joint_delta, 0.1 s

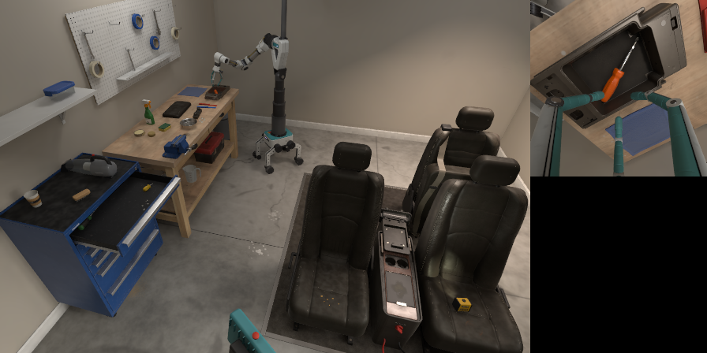R joints 37 28 -31 100 29 -110 40, 627 -293 577, 21 -14 -97, 96 -15 23, 57, tips 0 -38 199, 29 17 201, -29 17 201. Torso joints 493. Base. Camera 1513 2783 1748, -34 -72 -60, -90 43 0

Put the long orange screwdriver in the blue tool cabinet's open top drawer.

R491499496491494517499497t500500500i498498499m501499499
